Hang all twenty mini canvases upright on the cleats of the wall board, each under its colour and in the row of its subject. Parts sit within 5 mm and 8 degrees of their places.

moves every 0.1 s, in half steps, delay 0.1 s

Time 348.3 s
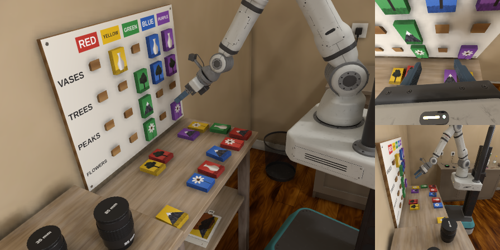C529 R484622524432567528540503592072e576507495

R560560532483502466500
R560558532484502467500
R559558534484502467500
R559558534485502465500
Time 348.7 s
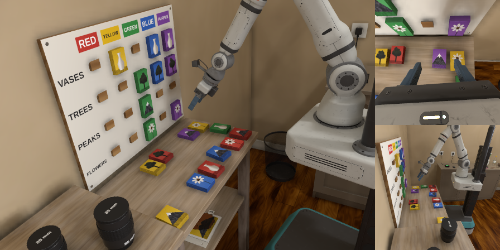C529 R497635531451585519541504591072e576508502

R558558533485502465500
R558556533485502465500
R558556531485504465500
R557556530485504465500
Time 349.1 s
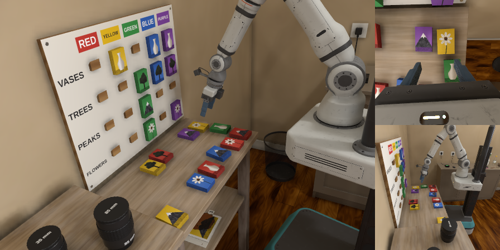C529 R509647538474596509543503590072e572513509

R551554528487502466500
R540544523491500472500
R528534515494500480500
R515518507497500488500
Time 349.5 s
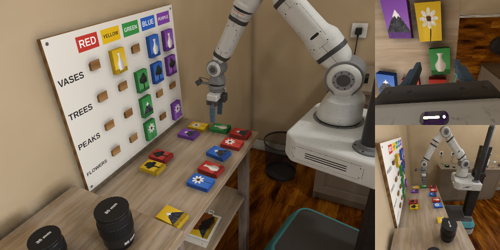C529 R519657543497600501545501589072e566520518

hold
R501500498
hold
R500504500
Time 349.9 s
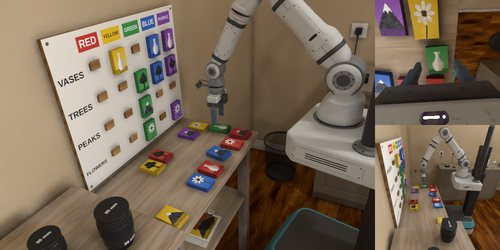C529 R520659544501600500545500589072e564522519

R498530499
R498556499
R498558499
R500542500500500500482
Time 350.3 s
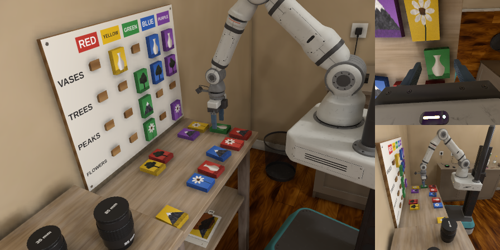C529 R520667544501600500545500589072e560526521

R502522501
R500510500
R500504500
hold
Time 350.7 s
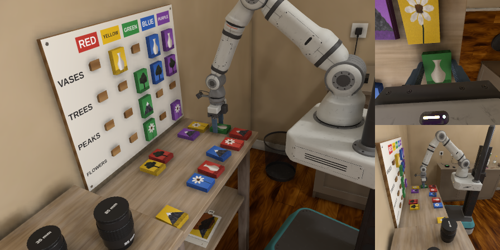C529 R520671544501600500545500589058e557530523

hold
hold
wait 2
R500470500505500513500
R496438498513500525500
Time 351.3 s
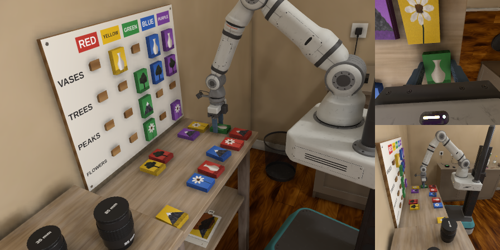C529 R520671544500600500545500589055e557530523

R482414492516500533500
R464410483516498533500
R452412480516498533500
R449414477516496533500
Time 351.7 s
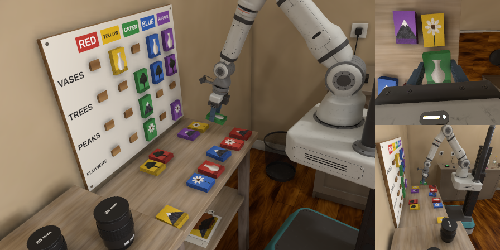C529 R514653542476597511544500590055e568517515

R446414473516496533500
R443414472517496534500
R441414471517494534500
R442414469517496534500
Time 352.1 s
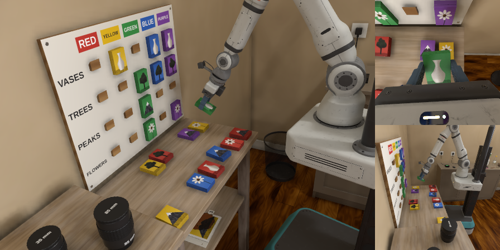C529 R503635536453585521541500591055e577508505

R442412469516496533500
R441412471516496533500
R441412471517498534500
R440410468517498534500
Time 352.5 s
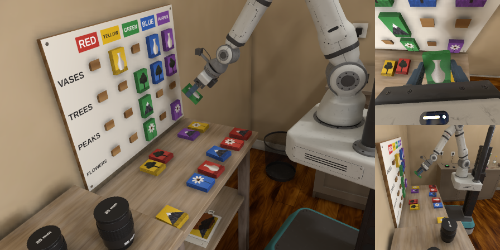C529 R490617530433568529539499592055e584504498

R438408467517500534500
R437406469517500534500
R438408467516502533500
R440408468515502535500
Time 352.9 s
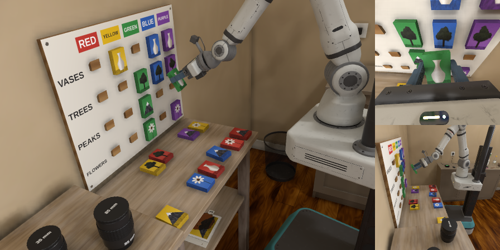C529 R479600524420548536539497592055e587502492

R439408470515504535500
R439408470513506534500
R437408469513508534500
R440412473513510534500
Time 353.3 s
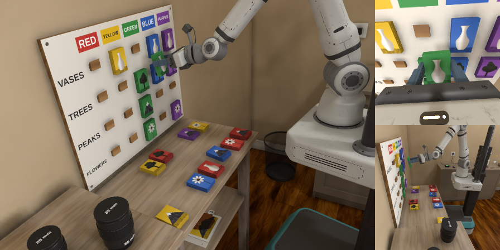C529 R464577517412520543544498590055e584503488

R447430480510510526500
R458452490506508520500
R477474496503504512500
hold
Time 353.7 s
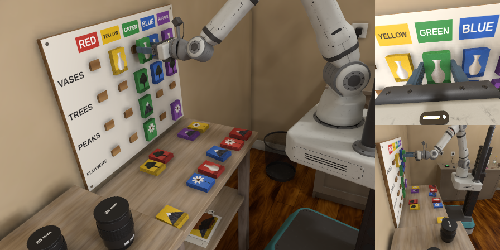C529 R453564513413501550550501587055e578506485

R501498498
hold
R497500501
R484500510
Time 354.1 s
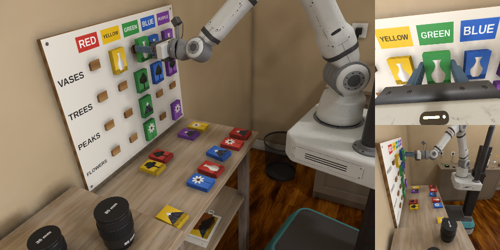C529 R453564513413500550550501587055e577506485

R472500518
R469502519
R478504514
R488514508
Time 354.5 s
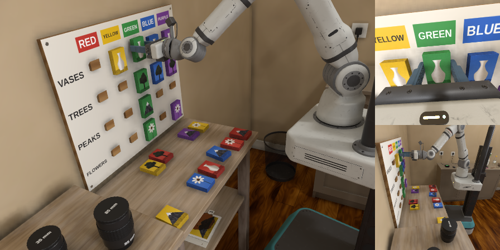C529 R448564516413500550550501587055e574508486

R494524504
R496518500
R500508500
hold
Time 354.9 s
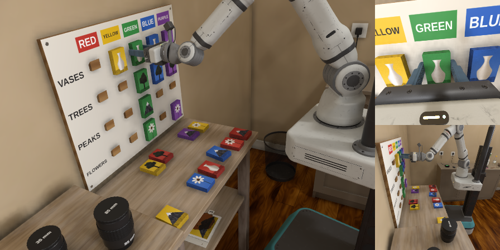C529 R446568517413500550550501587055e570510486

hold
R502500501500500500517
hold
hold
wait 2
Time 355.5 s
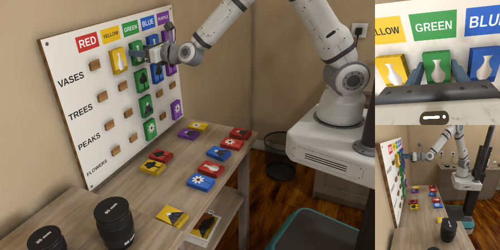C529 R446568517413500550550501587064e570510486

hold
hold
hold
R525500485492500488500
R545504470487498476500
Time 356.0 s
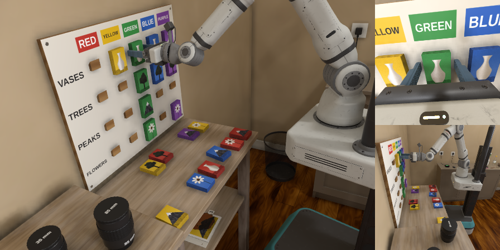C529 R447568517413501550550501587072e570510486

R548514452481490478500
R533534442475482482500
R519548438474480484500
R516550435474480486500
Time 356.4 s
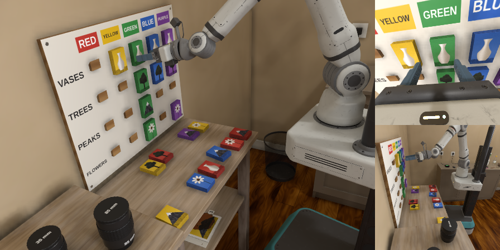C529 R455573506411522540542508590072e581504484

R515552434473480483500
R513554433473482481500
R513554433474484479500
R512556431474484479500
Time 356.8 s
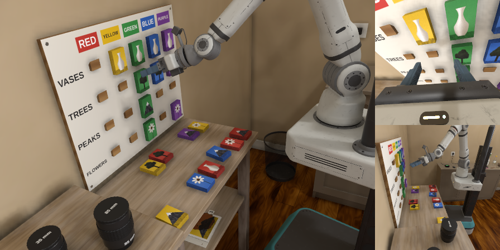C529 R458584492411539522532521592072e584503483

R511558432475486478500
R511560432476486476500
R510558430477488474500
R512558431478488472500
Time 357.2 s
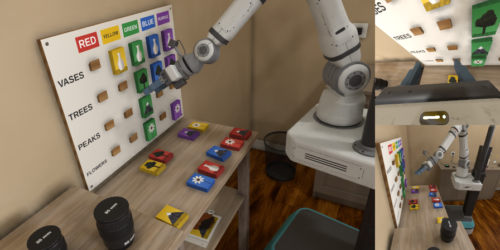C529 R461595479416554507528531591072e581504481

R513560429478490470500
R513562427481492469500
R512562424484492468500
R514562425486494467500
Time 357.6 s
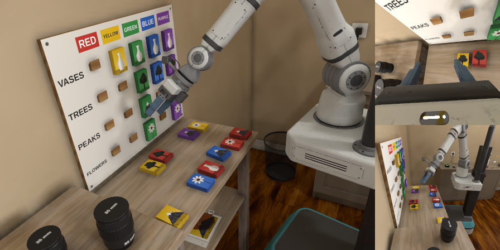C529 R464610462431572490529540587072e576507479

R513564427487496466500
R513566427490498465500
R514568425492498464500
R515568423497498463500
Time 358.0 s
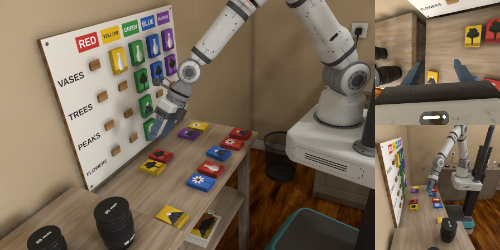C529 R467624447452586482537538584072e567513474

R515570423501500465500
R514572425503502464500
R514572425507502466500
R513572427510502469500
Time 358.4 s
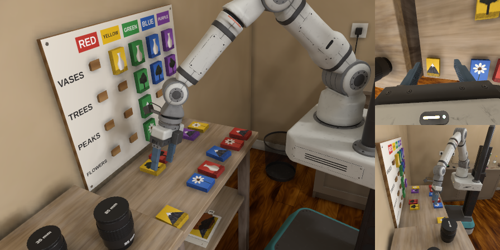C529 R470639430477596484547526585072e555524464

R513572429515504472500
R511570432518506475500
R509562447515506481500
R508548464513506486500
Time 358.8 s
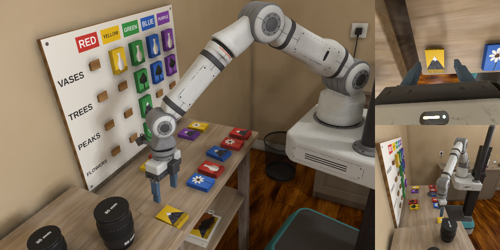C529 R472652417494600494552508585072e546541452

R504526482
hold
hold
R500498500500500500500
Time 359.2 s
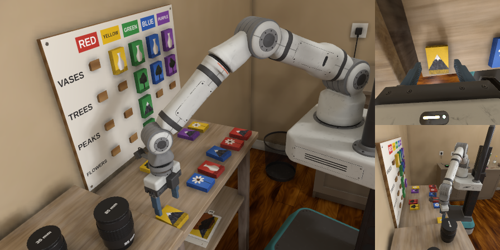C529 R473659412500600500555500584072e543549447

hold
hold
R500530500
R500558500
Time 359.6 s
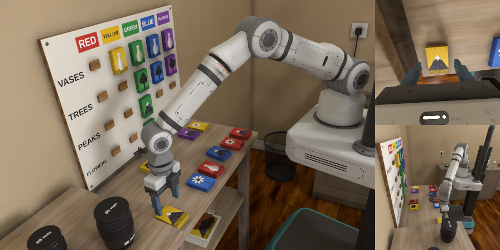C529 R473659412501600500555500584072e543549447

R500560500
R500540500500502500482
R502522501
R500512500
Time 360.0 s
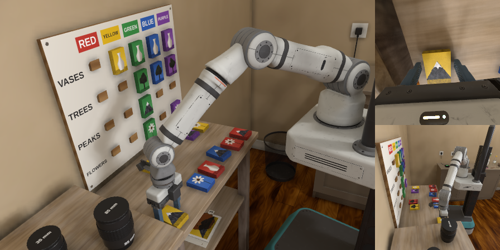C529 R473670412501600500555499583071e540556445

hold
hold
hold
hold
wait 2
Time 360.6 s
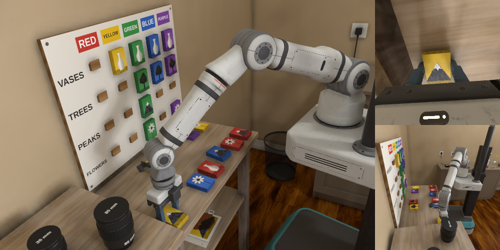C529 R473671412501600500556499583055e540557445

R500470500508498512500
R497440503512498523500
R492428514498496528500
R486440531482494525500
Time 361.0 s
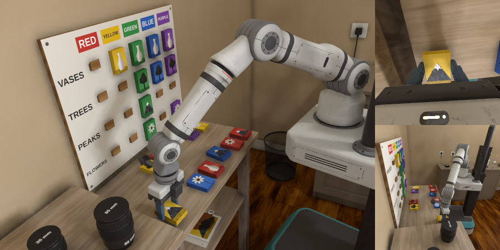C529 R473663413490599505555502584055e543551444

R478450547478492525500
R473452554479494528500
R472456557481496531500
R472458562487496534500
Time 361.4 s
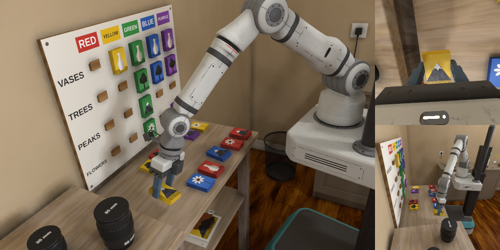C529 R469654421473596490549522584055e548536454

R473460565493498534500
R471462564497500536500
R471464564501502536500
R473466565506504536500
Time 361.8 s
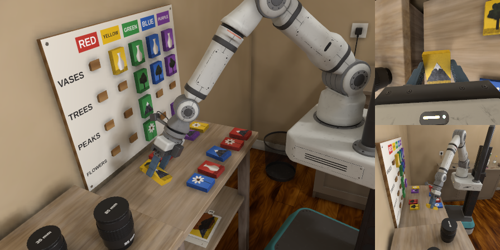C529 R463645434450585483539539583055e552528463

R475466565510504535500
R474468567513506534500
R475468564516508533500
R476470562519510531500
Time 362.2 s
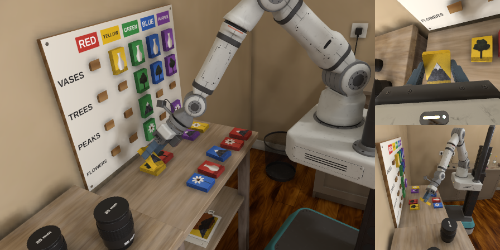C529 R457638448430570490531543585055e554524468

R478470558522510530500
R479472556522510528500
R479472556523510526500
R479472556523512526500
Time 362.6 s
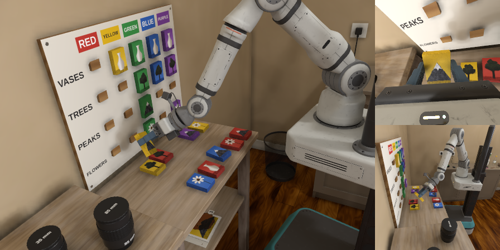C529 R451631462415552506528535589055e554524470

R481474555524512524500
R483476552527514523500
R482474549528516521500
R482476549527516519500
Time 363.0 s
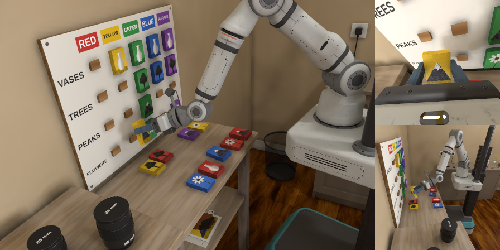C529 R447626474408533522531523592055e551527471

R484476550527516519500
R485476548527518519500
R484478545527520517500
R485480544526520516500
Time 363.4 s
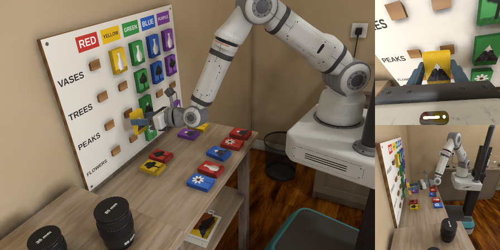C529 R443621484409515539540510591055e546532471

R488484536522518514500
R490488526515514511500
R494494513508506506500
R498496504504502502500
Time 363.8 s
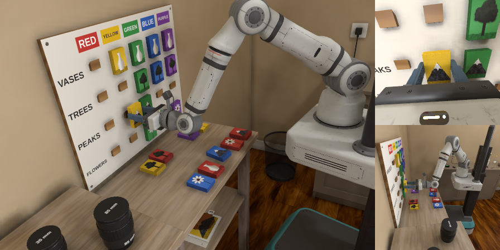C529 R441618491413501550550501587055e541539471

hold
hold
R485500509
R470500517499500502500
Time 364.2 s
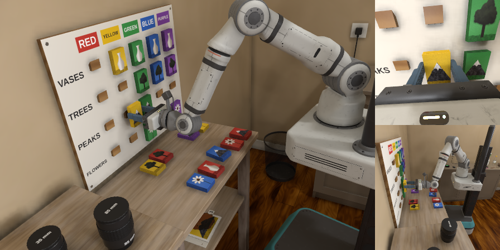C529 R440618492414500550550500586055e541539471

R468504518
R476506513
R487514509
R494524504
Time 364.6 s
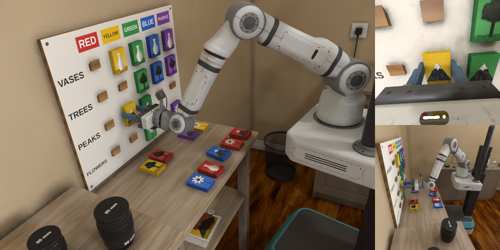C529 R434619495414500550550501586055e539543473

R497520501
hold
hold
hold
R501500498500500500517
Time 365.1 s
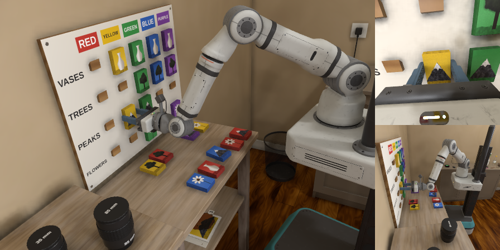C529 R434622496414500550550501586055e537545474

hold
hold
hold
hold
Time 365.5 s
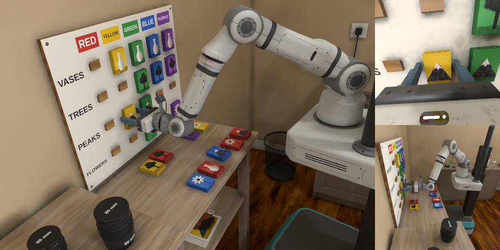C529 R434622495414500550550501586072e537545474

hold
R524500487492500488500
R545504474487498476500
R550504468481492474500
R540514470476486476500
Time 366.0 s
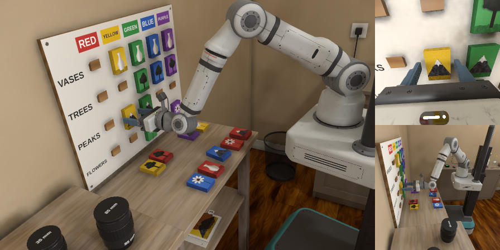C529 R438622492414509550550501587072e541540472

R535520472473484477500
R536520470471484476500
R536522468471486476500
R538524469471488476500
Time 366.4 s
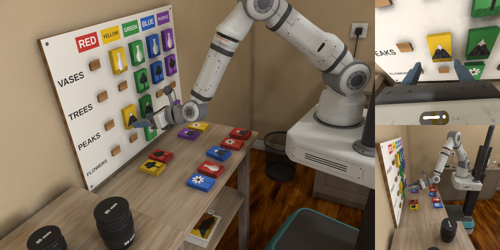C529 R447626486413533536541510591072e549529473

R538526469474488475500
R539526467474488475500
R539526467473490472500
R541528468474492471500
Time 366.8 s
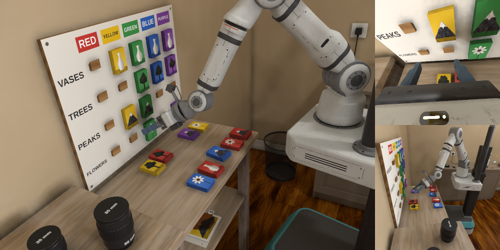C529 R455631479418553520536521591072e555523475

R542526466477494470500
R543528464478494470500
R543528464479494469500
R544530467480494467500
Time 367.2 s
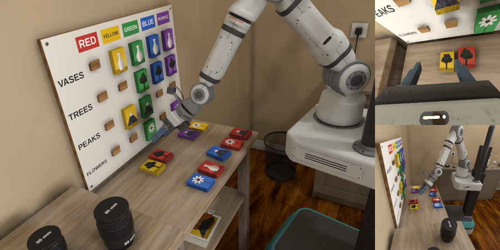C529 R464637472431572505537530588072e558519477

R544528467483494466500
R545528468485496465500
R546528466486496463500
R546530466489498462500
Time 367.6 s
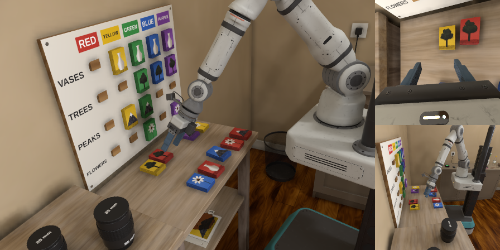C529 R474643465451587492541531586072e559518477

R545530468493498462500
R546528471496498461500
R546528472498496462500
R543530473500496462500
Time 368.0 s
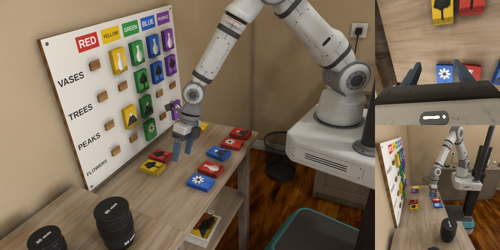C529 R484649458477596486548523585072e556521475

R543530473504498462500
R542530475506498463500
R532526482506498468500
R522520490506500476500
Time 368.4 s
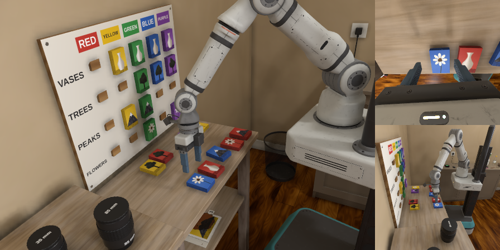C529 R493656452505599488551508586072e551527471

R511512496503500488500
hold
hold
hold
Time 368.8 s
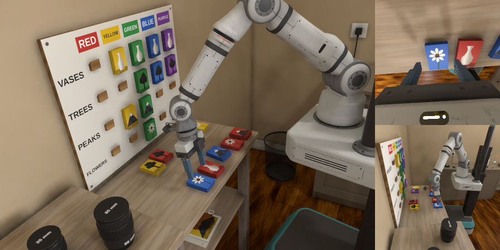C529 R496658451516598491551500586072e547531470

R501530498
R501558498
R501560498
R500542500500500500482
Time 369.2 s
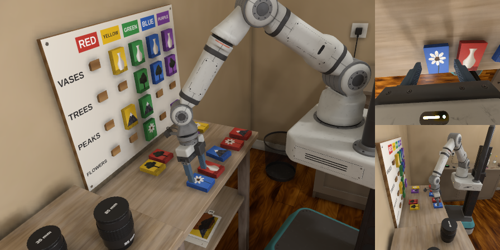C529 R496665451516598491551500586072e545535469

R500522500
R500512500
hold
hold
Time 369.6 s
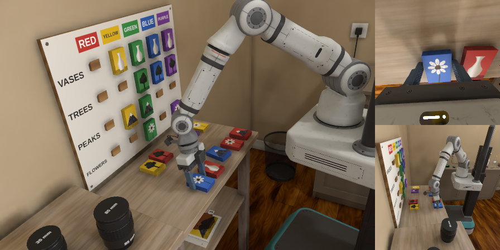C529 R496671451516598491551500586059e542539468

R500500500
hold
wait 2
R500468500508500512500
R497440503513500525500
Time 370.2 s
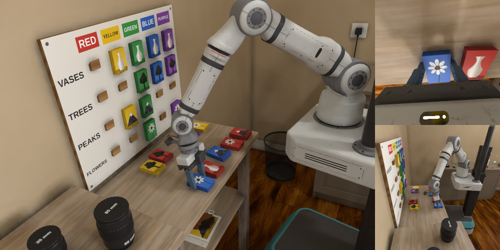C529 R496671451516598491551500586055e542539468

R494430513507500534500
R488442527498498534500
R481454546495500535500
R479464561495502535500
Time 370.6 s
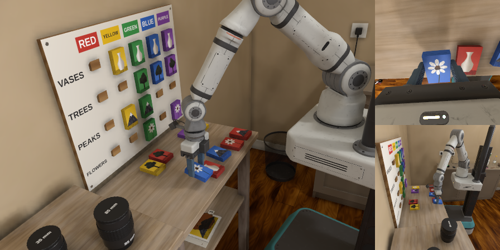C529 R494659454494600495550507586055e552526470

R477472569499504535500
R475478574503506537500
R474482576506506536500
R475486579507506534500
